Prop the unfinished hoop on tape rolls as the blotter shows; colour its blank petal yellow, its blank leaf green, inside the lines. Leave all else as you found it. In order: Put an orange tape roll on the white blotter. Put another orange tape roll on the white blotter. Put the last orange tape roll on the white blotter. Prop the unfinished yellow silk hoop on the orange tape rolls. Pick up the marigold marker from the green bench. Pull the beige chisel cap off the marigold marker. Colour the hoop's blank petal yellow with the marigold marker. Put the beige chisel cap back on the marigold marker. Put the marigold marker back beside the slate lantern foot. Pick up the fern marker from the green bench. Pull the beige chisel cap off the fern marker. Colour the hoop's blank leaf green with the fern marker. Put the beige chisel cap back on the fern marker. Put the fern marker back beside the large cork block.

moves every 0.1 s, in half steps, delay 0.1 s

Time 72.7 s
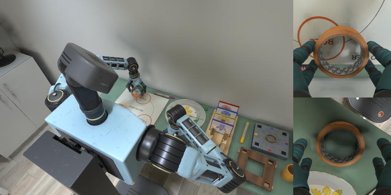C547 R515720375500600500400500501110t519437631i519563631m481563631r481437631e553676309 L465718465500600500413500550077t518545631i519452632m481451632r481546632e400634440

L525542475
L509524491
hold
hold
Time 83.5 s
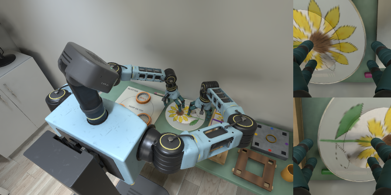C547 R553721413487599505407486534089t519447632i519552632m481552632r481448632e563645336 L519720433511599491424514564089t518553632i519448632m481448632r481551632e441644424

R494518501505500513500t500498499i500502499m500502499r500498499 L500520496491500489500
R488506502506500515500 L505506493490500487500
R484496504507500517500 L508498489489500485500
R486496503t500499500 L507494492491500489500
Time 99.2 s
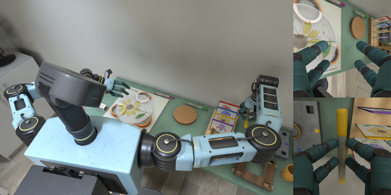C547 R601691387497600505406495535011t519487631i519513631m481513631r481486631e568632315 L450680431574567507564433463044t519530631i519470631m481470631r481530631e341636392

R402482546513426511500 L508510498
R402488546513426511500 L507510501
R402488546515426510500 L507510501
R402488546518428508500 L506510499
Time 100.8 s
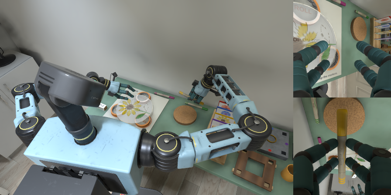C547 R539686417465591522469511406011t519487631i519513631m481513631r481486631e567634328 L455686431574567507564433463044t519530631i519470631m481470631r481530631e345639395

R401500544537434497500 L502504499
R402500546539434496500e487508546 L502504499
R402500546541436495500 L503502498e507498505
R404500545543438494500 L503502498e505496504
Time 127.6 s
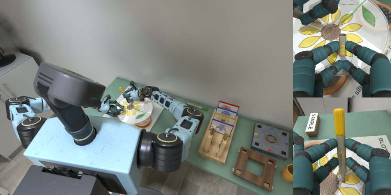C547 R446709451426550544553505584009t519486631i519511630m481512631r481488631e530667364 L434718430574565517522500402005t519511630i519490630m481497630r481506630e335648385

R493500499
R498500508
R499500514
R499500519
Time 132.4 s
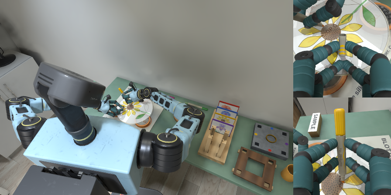C547 R446709450426550544553505584009t519486631i519511630m481512631r481487631e530666365 L434718430574565517522500402005t519511630i519490630m481497630r481506630e335648385

R517498514 Li501536474
R517500514 Li501536474
R515500515 Li501536474
R511500512 Li501536474
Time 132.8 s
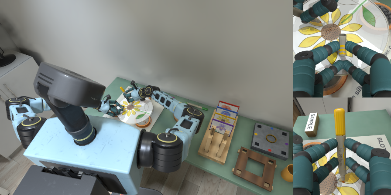C547 R448709453425550544553505584009t519486631i519511630m481512631r481487631e529666365 L434718430574565517522500402005t519511630i519490630m481497630r481506630e335648385

R503500505 Li501536474
R496500497 Li501536474
R491500491 Lt500477487i501536474
R489498488 Li501536474
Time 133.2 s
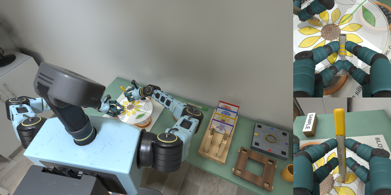C547 R448709453426550544553505584009t519486631i519511630m481512631r481488631e529666365 L434718430574565517522500402005t519511630i519490630m481497630r481506630e335648385

R488498486 Li501536474
R489498488 Li501536474
Li501536474
R497500495 Li501536474
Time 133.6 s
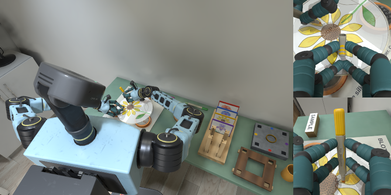C547 R446709452426550544554505584009t519486631i519511630m481512631r481488631e530666365 L434718430574565517522500402005t519511630i519490630m481497630r481506630e335648385

Li501536474
Li501536474
Li501536474
R501496497498500501500 L502502499498500501500i501536474
R505480497495504503500 L507484496494496501500i501536474
R512458498487510505500 L515464494488492500500i501536474
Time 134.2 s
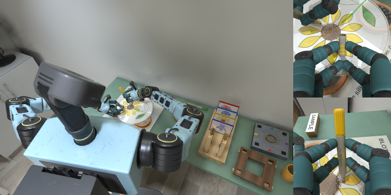C547 R446709452425550544553505584009t519486631i519511630m481512631r481487631e530666365 L434718430574565516522500402005t519511630i519490630m481497630r481506630e335648385

R526444497474520510500 L532446491476482498500i501536474
R538440495462530514500 L546438488463472495500i501536474
R546446492454536516500 L557440484453466494500i501536474
R551450492451538518500 L561446482450462493500i501536474
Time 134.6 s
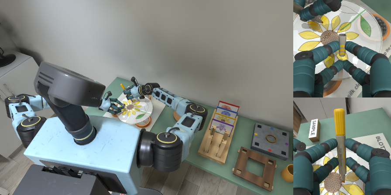C547 R450701451428553545562520576009t519486631i519511630m481512631r481487631e536659365 L439710429573566515532486406005t519511630i519490630m481497630r481506630e337645387

R551454492448538518500 L562450484449462494500i501536474
R551458492446538519500 L562454484449460494500i501536474
R551462492446538519500 L562458484448462493500i501536474
R551466492447540520500 L561464482448462493500i501536474
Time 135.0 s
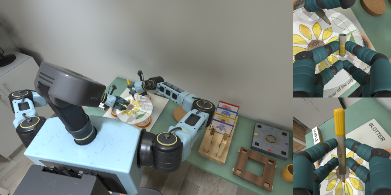C547 R457695451432558544572542556009t519486631i519511630m481512631r481487631e540654365 L448703427573567512547463420005t519511630i519490630m481497630r481506630e341643391

R552470494449540519500 L559468483448462493500i501536474e543492531
R549474493451538518500 L557470484450462493500i501536474
R543478494456532516500 L549476484459468496500i501536474
R532484496465526511500 L537482488469476497500i501536474
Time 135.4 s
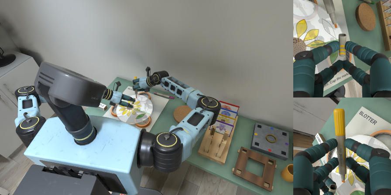C547 R467689450435564541575563520009t519486631i519511630m481512631r481487631e544648363 L458698424574567507561439449005t519511630i519490630m481497630r481506630e348642397

R521488497476516507500 Li501536474
L509494495490494499500i501536474
Li501536474
Li501536474
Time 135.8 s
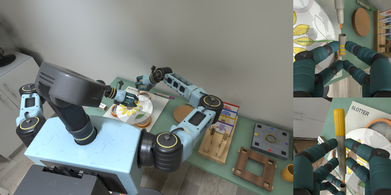C547 R470688450436567538573568505009t519486631i519511630m481512631r481487631e545647363 L462696423574567506564434461005t519511630i519490630m481497630r481506630e350642398

L501500497i501536474
Li501536474
L500500500500500496500i501536474
L500500504499502489500i501536474
L501498513498504488500i501536474
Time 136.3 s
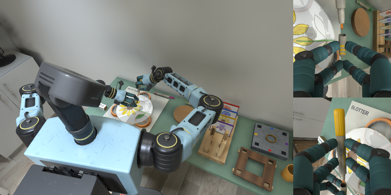C547 R470688450436567538573568505009t519486631i519511630m481512631r481487631e545647363 L462696423574567506563433461005t519511630i519490630m481497630r481506630e350642398

L502494520i501536474
L504490523i501536474
L507490524i501536474
L507490524i501536474
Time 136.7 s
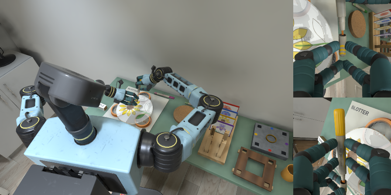C547 R470688450436567538573568505009t519486631i519511630m481512631r481487631e545647363 L463695427578563503559429461005t519511630i519490630m481497630r481506630e350644398

L507490524i501536474
L507490521i501536474
L506492519i501536474
L505492518i501536474
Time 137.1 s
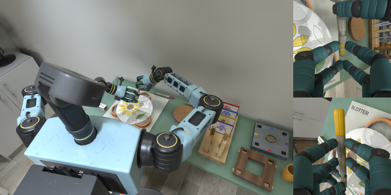C547 R470688450436567538573568505009t519486631i519511630m481512631r481488631e545647363 L464694431578563503559429461005t519511630i519490630m481497630r481506630e352644399

L505492518i501536474
L505492518i501536474
L505490518i501536474
L504490519i501536475
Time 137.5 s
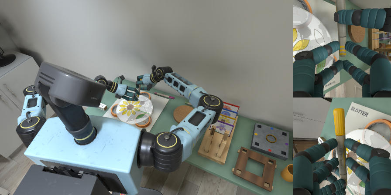C547 R471687451436566539573568505009t519486631i519511630m481513631r481488631e545647363 L464693433578563503559429461005t518511630i519490630m481497630r481506630e354645399

R494504490498500501500 Li501536475
Rt500518491i500474485m500472484r500528484
hold
hold
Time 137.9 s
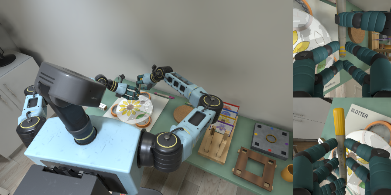C547 R471687451436566540573568505008t519486630i519511631m481513631r481488631e545647363 L465693434578563502559429461005t518511630i519490630m481497630r481506630e354645399

Rt500515493i500477487m500475487r500524487 L499500494t501487494i500520490m500518489r500482490
Rt500513494i500480489m500478489r500522489 L495504480t501500500i500501500m500499500r500499500
Rt500512496i500482491m500480491r500520491 L494504478t500502500i500498500m500498500r500502500
Rt500511496i500483492m500481492r500519492 L496500484t500504500i500496500m500496500r500504500
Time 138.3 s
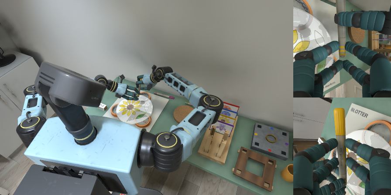C547 R471688450436566539573568505009t519486630i519511631m481513631r481487631e545647363 L464693433578563503559429461008t518512630i519488631m481495631r481507631e353644399

Rt500510496i500484492m500483492r500518492 L492494491t500511500i500490499m500486500r500512500
R503498496498502501500i500485493m500484493r500517492 L484486495t500520500i500480499m500477500r500520500
R521498488488512502500t500510496e511488491 L466472496t500514501i500483500
R545496475476524507500t500509496i500485493e527480478 L451462495i500491500m500487500r500512500
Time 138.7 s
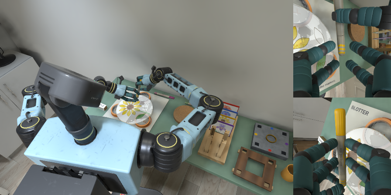C547 R470688450436566538573568504009t519486630i519512631m481512631r481487631e545647363 L463693431578563504559429461028t518523631i519479631m481484631r481518631e351644398

R574496461462540510500t500509497i500486494m500485494r500517493 L453462494m500494500
R595496449450552512500r500516493 L465472495
R610498443442560514500 L482484496
R616496442437564515500
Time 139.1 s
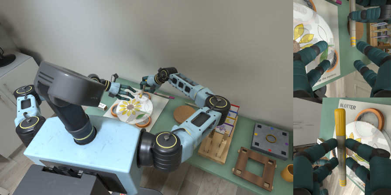C547 R482688444441571538567569474010t519486630i519512631m481513631r481487631e553642355 L456687431578563504559429461045t518530631i519469631m481471631r481529631e345641394

R618498441439566514500
R618496441441568513500
R615496440442572512500
R615496440444574511500
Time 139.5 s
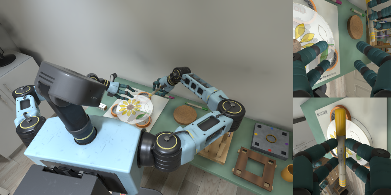C547 R501688435448579533544558432010t519486630i519512631m481513631r481487631e560638345 L455687431578563503559429461045t518530631i519469631m481471631r481529631e345641394

R615496440446574510500
R617498439446574510500
R617498439449576508500
R618498441451578507500
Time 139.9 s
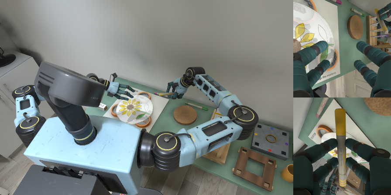C547 R520687426456585528508535407010t519486630i519512631m481513631r481487631e565636335 L455687431578563503559429461045t518530631i519469631m481471631r481529631e345641394

R615498440454580503500
R615496440455580502500
R615496440457580501500
R616496442458582503500
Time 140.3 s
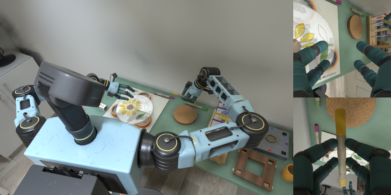C547 R539687417465591523466511407010t519486630i519512631m481513631r481487631e567634326 L455687431578563503559429461045t518530631i519469631m481471631r481529631e345641394

R616502442460584502500
R616504442463584500500
R618508441466586496500
R617508439469586494500
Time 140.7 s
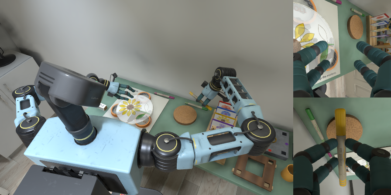C547 R558688408473595517428492431010t519486630i519512631m481513631r481487631e568633320 L455687431578563503559429461045t518530631i519469631m481471631r481529631e345641394

R615510440469586494500
R615510440471586493500
R616512442473588492500
R616512442476588490500
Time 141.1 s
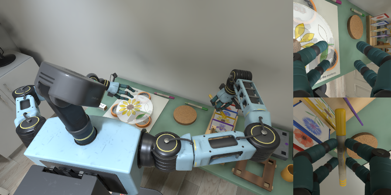C547 R577690398483598512404487474010t519486630i519512631m481513631r481487631e568633317 L455687431578563503559429461045t518530631i519469631m481471631r481529631e345641394

R616512442480590488500
R615512440481590486500
R615518440481588486500e499496507 Le501500502
R608528444483584486500
